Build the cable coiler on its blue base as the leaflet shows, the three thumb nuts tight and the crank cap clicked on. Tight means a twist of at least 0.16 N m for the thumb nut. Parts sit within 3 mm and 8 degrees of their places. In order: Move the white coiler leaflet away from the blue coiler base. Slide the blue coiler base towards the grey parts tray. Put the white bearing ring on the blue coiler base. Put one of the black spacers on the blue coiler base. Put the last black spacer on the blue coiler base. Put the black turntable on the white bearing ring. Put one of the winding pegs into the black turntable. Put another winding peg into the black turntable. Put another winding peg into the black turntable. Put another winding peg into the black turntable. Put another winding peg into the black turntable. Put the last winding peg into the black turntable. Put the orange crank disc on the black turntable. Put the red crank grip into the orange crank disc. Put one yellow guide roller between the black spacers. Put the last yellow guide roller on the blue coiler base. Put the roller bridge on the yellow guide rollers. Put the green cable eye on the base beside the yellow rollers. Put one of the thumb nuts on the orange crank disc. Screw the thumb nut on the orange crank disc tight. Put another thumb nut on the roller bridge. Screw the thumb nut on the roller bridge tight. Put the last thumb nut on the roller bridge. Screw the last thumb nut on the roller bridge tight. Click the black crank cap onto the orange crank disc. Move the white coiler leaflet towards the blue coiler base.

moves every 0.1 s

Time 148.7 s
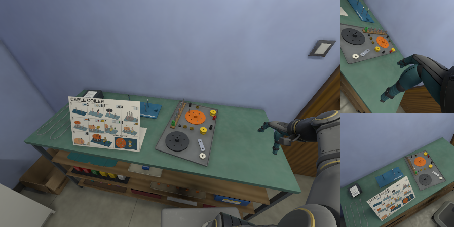C542 R594609334500600500499500600080t513490603i518589604m503590605e543551253

R500500501
R500499501
Re500505499
Re499510499
Re499516499
Re499520499
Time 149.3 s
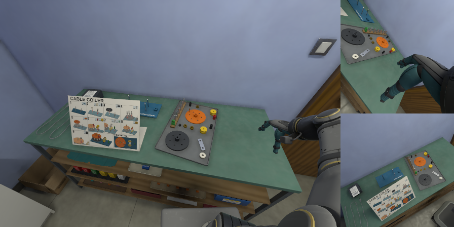C542 R589606330500600500498500600080t513490603i518589604m503590605e539550249

Re499523499
Re499525499
Re499526500
Re500524501
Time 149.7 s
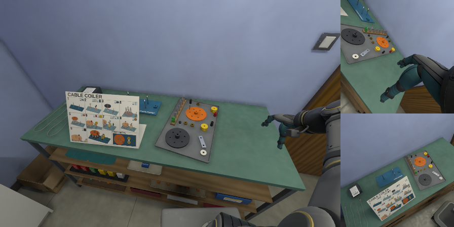C542 R591599329500600500499500600080t513490603i518589604m503590605e539551248

Re500521501
R501501501e500516501
Re500511501
hold
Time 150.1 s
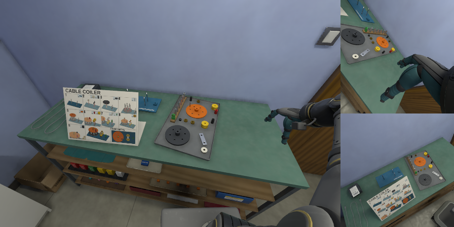C542 R592591330500600500497500600080t513490603i518589604m503590605e542549248

hold
hold
hold
B501502499
B503508498
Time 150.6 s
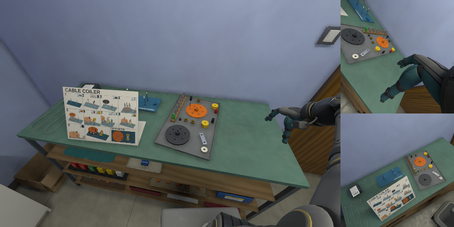C542 R591591332500600500498500600080t513490603i518589604m503590605e540549250

R499500501 B506517495
B509527493
B512536490
B515543488
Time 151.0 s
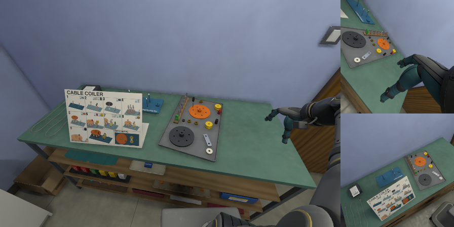C543 R590592331500600500498500600080t513490603i518589604m503590605e538550250

B518550486
B520556484
B522561482
B523564482
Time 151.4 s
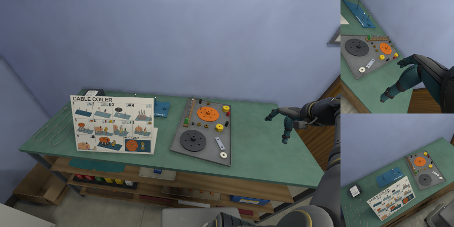C543 R587591326500600500499500600080t513490603i518589604m503590605e535549246

B524567481
B524568481
B524567481
B523565481
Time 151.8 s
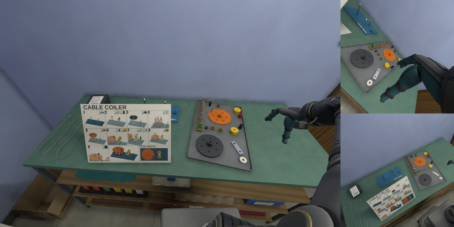C542 R590593331500600500498500600080t513490603i518589604m503590605e536551251

B522562482
B521558484
B519552485
B516546487
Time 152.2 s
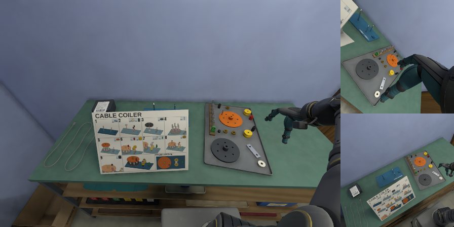C542 R591590332500600500499500600080t513490603i518589604m503590605e539548251

B513538489
B510529492
B507520494
B504511497
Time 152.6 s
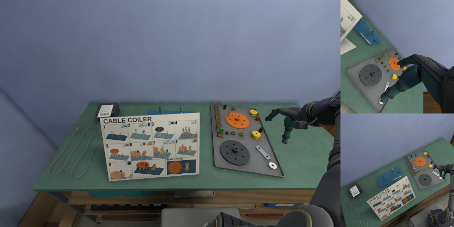C543 R591592335500600500498500600080t513490603i518589604m503590605e540550254

hold
hold
hold
hold
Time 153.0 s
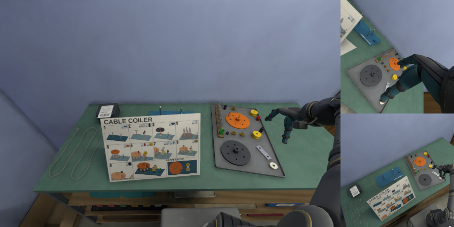C542 R591592333500600500498500600080t513490603i518589604m503590605e539550252

hold
R497500504499500500500t500505501i500495501m500494500
R493500508497499500500t500511501i500489501m500489500
R483500516496499500500t500511501i500487501m500488500
R472500524495499500500t500512500i500489500m500488500
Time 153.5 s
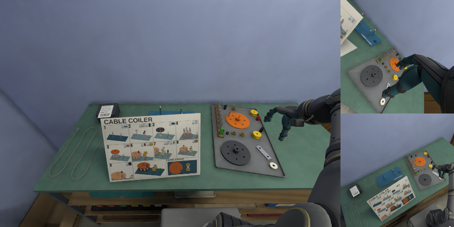C542 R589592334500600499498501600072t513497605i518581606m503582605e539550253

R459499532494499500500t500511500i500489500m500488500
R450499537494499500500t500505500i500498500m500498500
R443498539495499500500t501518498i500489499m500494499
R440499539495499500500t500503500i500498500m500497500
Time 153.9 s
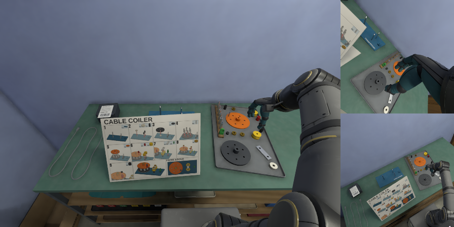C542 R577592343500600492497508600051t513508605i518571606m503572605e539550256

R437499537496499500500t501513498i500490499m500493499
R436499535496499500500t500495500i500502500m500499500
R435499532496499500500
R433499529496499500500t499493501
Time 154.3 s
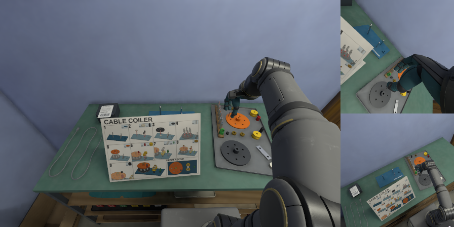C542 R558591354501599487496513599037t513516604i518565605m503567605e539549261

R432499527496499500500
R431500524497499500500
R431500522497499500500
R431500519496499500500
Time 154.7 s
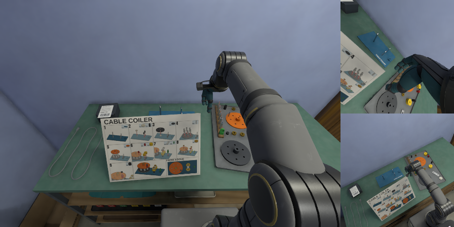C542 R534591363502598482495518598045t513510605i518568605m503568605e539550268

R430500516496499501500
R429501513496499501500
R428501509496499501500
R428502506496499500500
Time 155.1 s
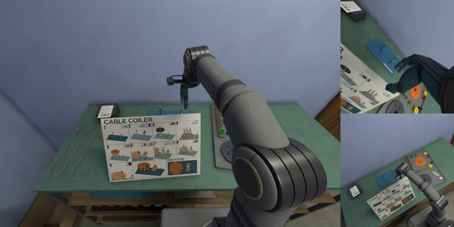C542 R515591367502598478494522597045t513510605i518568605m503568605e537551278

R429503502495499500500
R430505498494499500500
R436508495494499500500
R445510493494499500500
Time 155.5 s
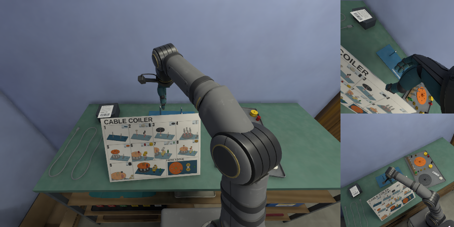C542 R490593368502596472493528596045t513510605i518568605m503568605e531555288

R461512493495499500500
R475512495495499500500
R488509497
hold
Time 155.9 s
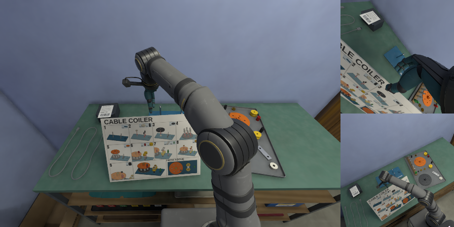C542 R480596366503594467493534594045t513510605i518568605m503568605e527558293

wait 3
R501499500
hold
R502498500
hold
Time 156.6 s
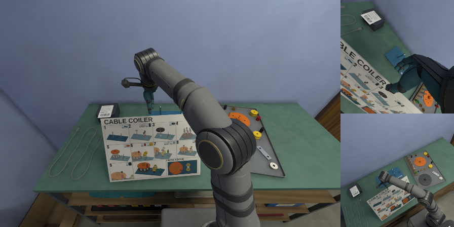C542 R479597365503594466492534594045t513510605i518568605m503568605e526558293

hold
hold
hold
R501502499
R502505497
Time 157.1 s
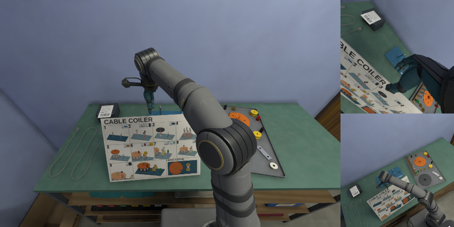C542 R480597365503594466492534594045t513510605i518568605m503568605e527558293

R503511494499499500500
R504517491
R504521489
R503522488
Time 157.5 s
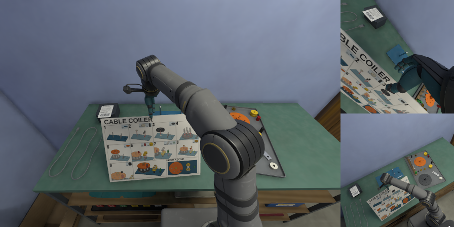C542 R480602363503594465492535593045t513510605i518568605m503568605e528557290

R502518489
R501513492
R501507495
hold
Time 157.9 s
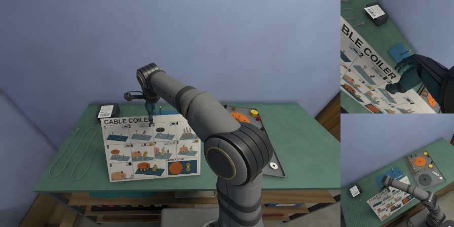C542 R481606360503594465492535593045t513510605i518568605m503568605e529555288

hold
hold
R501500501
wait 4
R501500501
hold
hold
Rt500506500i500495500m500496500
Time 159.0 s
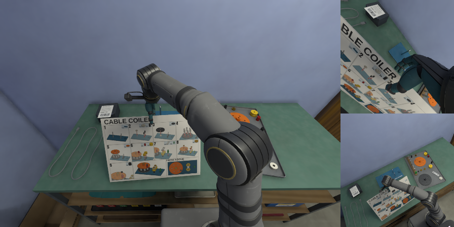C542 R481606360503594465492535593045t513510605i518568605m503568605e529555288

R501500500
Rt500506500i500495500m500495500
Rt500505500i500495500m500496500
Rt500504500i500495500m500496500
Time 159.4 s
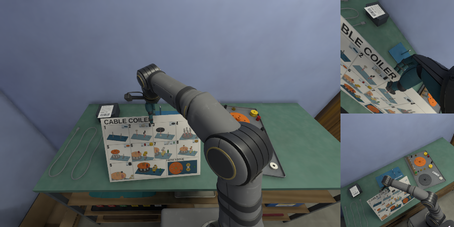C542 R481607360503594465492535593033t513517605i518562605m504563605e529555288

Rt500504500i500495500m500496500
Rt500505500i500495500m500496501
Rt500505500i500495500m500496501
Rt500505500i500495500m500495500
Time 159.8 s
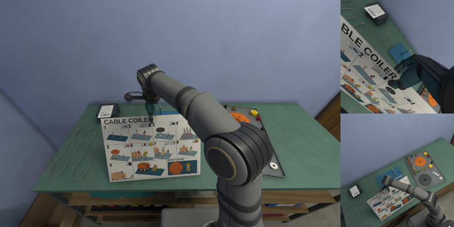C542 R481607360503594465492535593021t513522605i518555605m504558606e529555288

Rt500505500i500495500m500494500
Rt500505500i500495500m500494500
Rt500505500i500495500m500495500
Rt500505500i500495500m500494500
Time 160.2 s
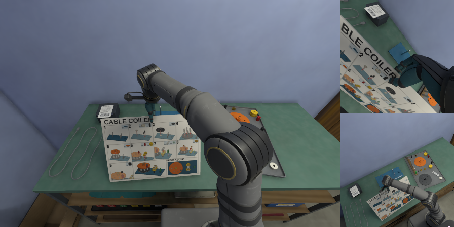C542 R481607360503594465492535593009t513528605i518549605m504551606e529555288

Rt500505500i500495500m500494500
Rt500506500i500494500m500494500
Rt500501500i500495500m500494500
Rt500505498i500497499m500499499
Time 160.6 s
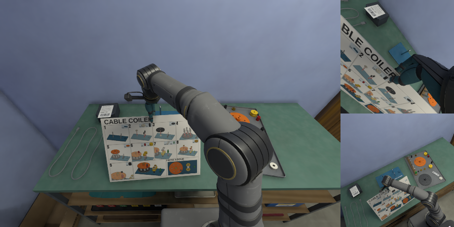C542 R481606360503594465492535593001t513531605i518544606m504544606e529555288

Rt501513494i499493496m500498497
Rt502523490i499488493m500495496
R501499499t503526487i499485491m500493496
R501497496501500500500t503524488
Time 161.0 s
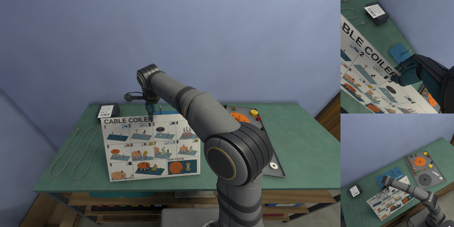C542 R481607360503594465492535593000t513534604i518544605m503545604e529555287

R501495493502500500500i498484492m501492496
R502493489503500501500t503523489i499483491
R503491485504500501500
R503489480504500501500
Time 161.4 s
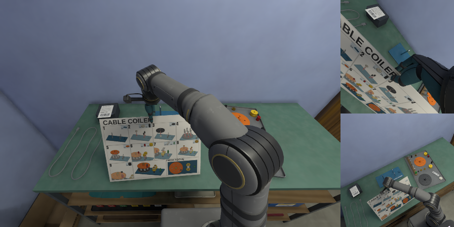C542 R481605356503595468491532594000t513534604i518544605m503545604e530553283

R503488476505500500500
R503487472506500500500
R504486467506500500500
R504485465507500501500
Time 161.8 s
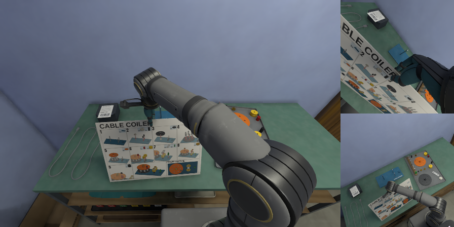C542 R482601348502597475491525596000t513534604i518544605m504544604e533551274

R504483464507500501500
R500481470
R492479479503501500500
R482481486501502500500
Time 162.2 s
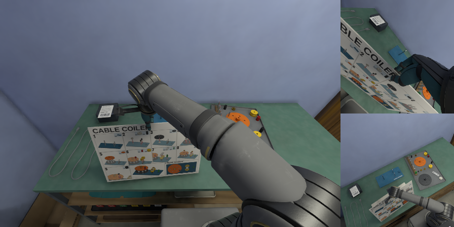C542 R481596339502598480492520598000t513534604i518543605m504544604e536549263

R472487490500503500500
R465493490500503500500
R462497490500503500500
R463498490500503500500
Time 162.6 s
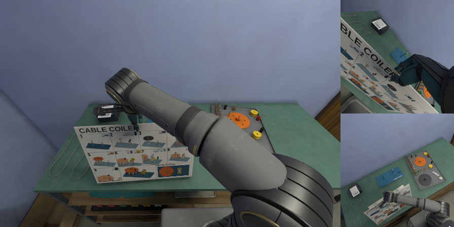C542 R470593336501598480495520598000t513534604i518543605m504544604e533550267

R465499490
R469499491500502501500
R474499493500502501500
R478499494500502501500
